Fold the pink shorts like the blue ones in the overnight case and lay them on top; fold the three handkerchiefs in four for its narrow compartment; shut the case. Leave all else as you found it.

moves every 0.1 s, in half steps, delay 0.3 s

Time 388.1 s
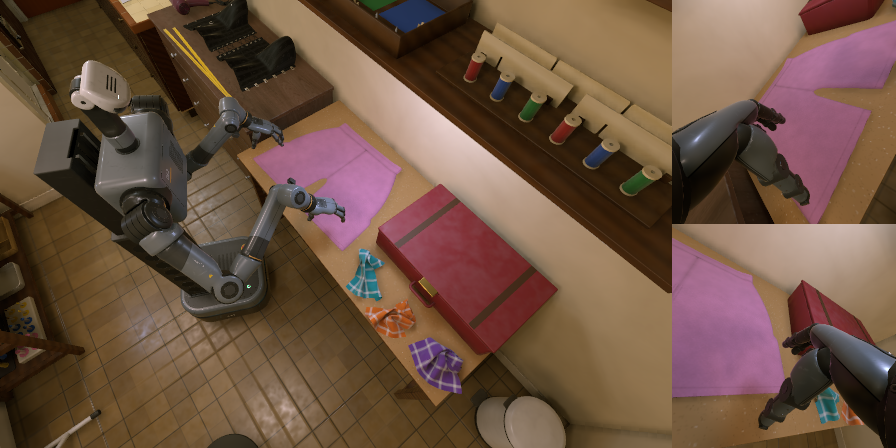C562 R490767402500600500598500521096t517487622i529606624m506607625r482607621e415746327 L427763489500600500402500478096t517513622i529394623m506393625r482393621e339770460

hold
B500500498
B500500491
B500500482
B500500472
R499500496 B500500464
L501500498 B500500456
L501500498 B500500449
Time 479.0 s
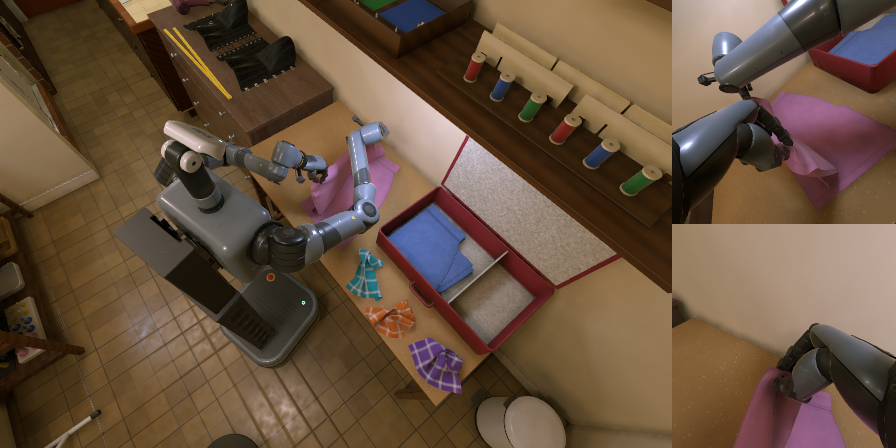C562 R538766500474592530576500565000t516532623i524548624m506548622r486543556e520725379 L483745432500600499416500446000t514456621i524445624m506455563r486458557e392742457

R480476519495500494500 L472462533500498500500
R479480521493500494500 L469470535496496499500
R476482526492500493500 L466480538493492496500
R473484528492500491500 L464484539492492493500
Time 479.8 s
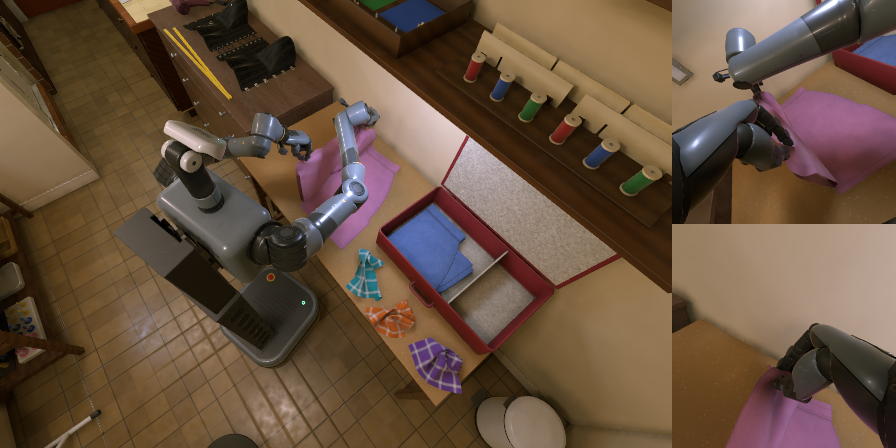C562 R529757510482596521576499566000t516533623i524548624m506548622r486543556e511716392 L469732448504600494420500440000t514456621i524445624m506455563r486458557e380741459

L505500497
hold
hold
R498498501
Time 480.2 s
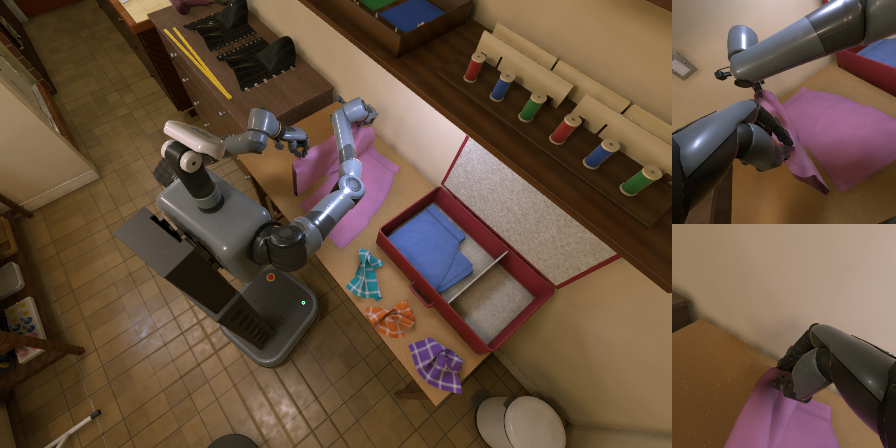C562 R528756511483597520576499565000t516533623i524548624m506548622r486543556e509715395 L467731449505600492421500439000t514456621i524445624m506455563r486458557e377742459

hold
hold
hold
hold
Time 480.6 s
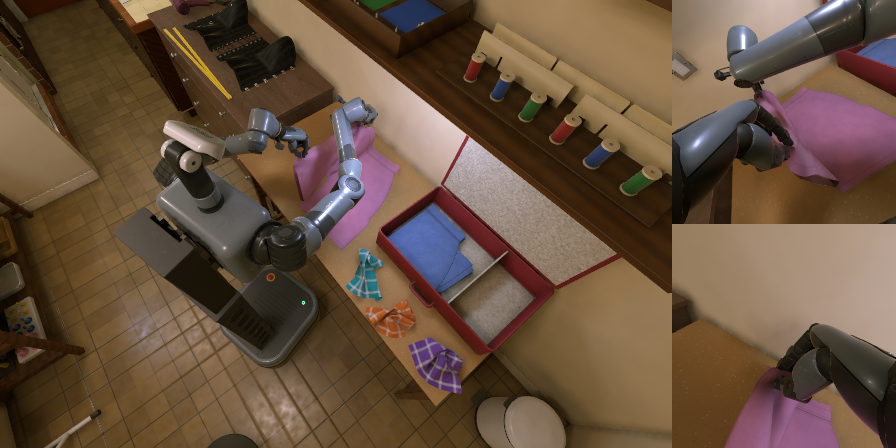C562 R528756511484597520576499565000t516533623i524548624m506548622r486543556e509715395 L467732449505600492421500439000t514456621i524445624m506455563r486458557e377742459

L498498499
hold
hold
hold
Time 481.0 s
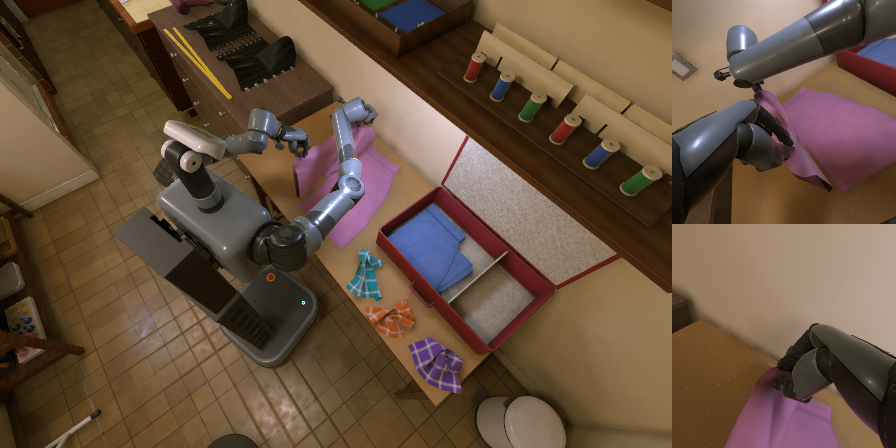C562 R528756511483597520576499565000t516533623i524548624m506548622r486543556e509714395 L467732449505600492421500439000t514456621i524445624m506455563r486458557e377742459

hold
hold
hold
hold
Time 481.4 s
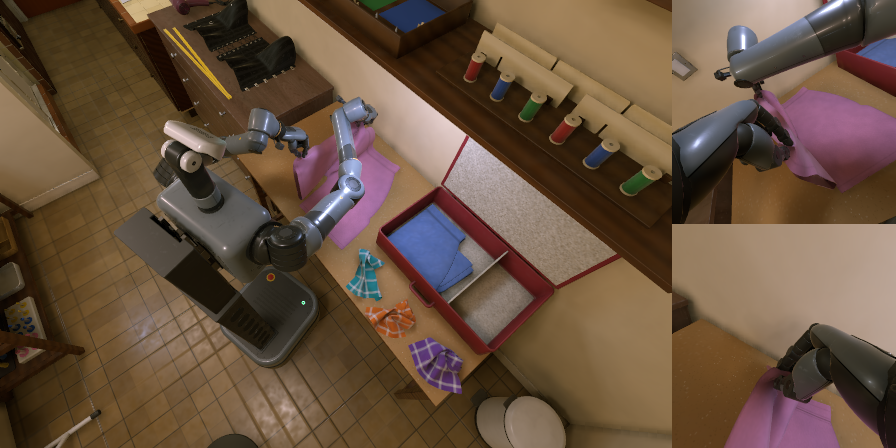C562 R528756511483597520576499565000t516533623i524548624m506548622r486543556e509714395 L467731449505600492421500439000t514456621i524445624m506455563r486458557e377742459

hold
hold
hold
hold
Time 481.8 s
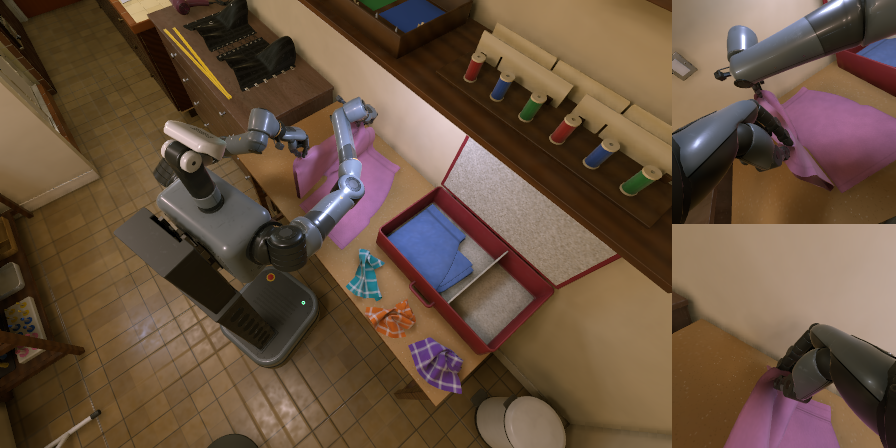C562 R528756511483597520576499565000t516533623i524548624m506548622r486543556e509714395 L467731449505600492421500439000t514456621i524445624m506455563r486458557e377742459

hold
R502506492501500502500 L505508489505502504500
R507514483503500505500 L511516478509506505500
R511516478503502505500 L512520472511506505500
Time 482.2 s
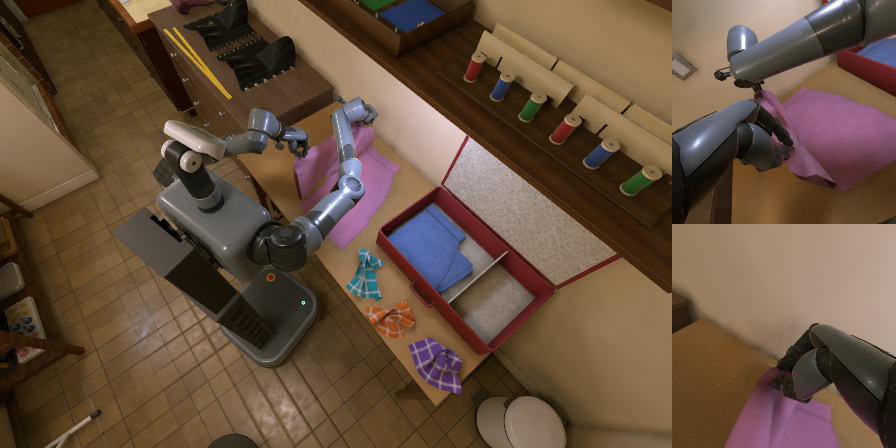C562 R528756511483597520576499565000t516533623i524548624m506548622r486543556e509714395 L467731449505600492421500439000t514456621i524445624m506455563r486458557e377742459

R511516476505502506500 L513520470510506507500
R510516480507500506500 L514524473507506506500
R513518483507500506500 L517528476503504503500
R513518485507500506500 L520530475504502501500
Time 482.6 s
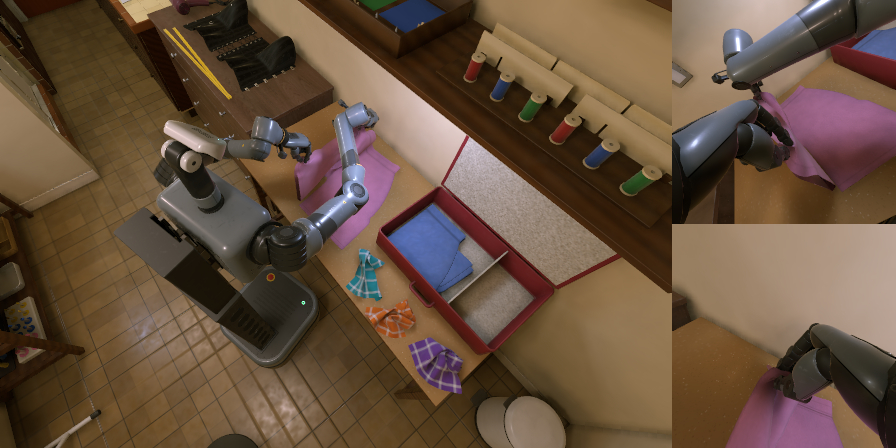C562 R529759508481596522576500565000t516533623i524548624m506548622r486543556e512717391 L469735445501600499419500442000t514456621i524445624m506455563r486458557e379741460

R513518485507500506500 L520532475504502501500
R513516483508500507500 L518532474
R513516483508500507500 L518530474502504501500
R513518485508500507500 L520530475503504503500
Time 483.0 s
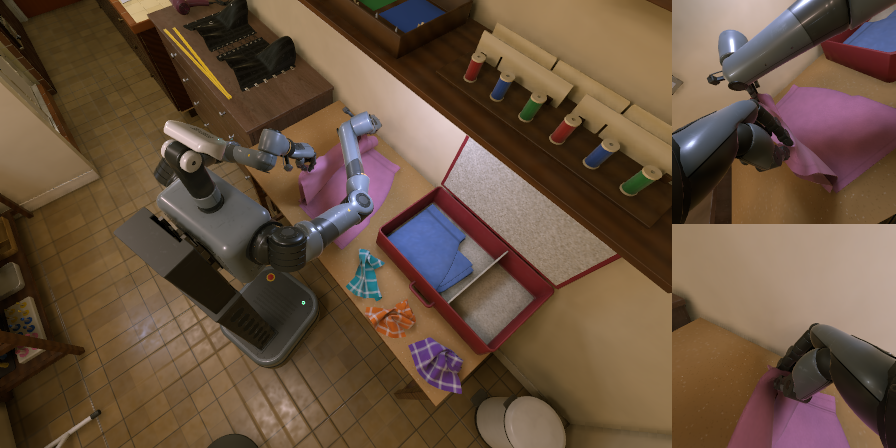C562 R532763505476593527576500565000t516533623i524548624m506548622r486543556e516722385 L474741440499600503417500444000t514456621i524445624m506455563r486458557e383741460

R515518486508500507500e514512475 L519530476503502503500
R513518483506500508500 L520530475504502501500
R513518483506500508500 L518530474504504501500
R513518485508500507500 L517530476e518500497
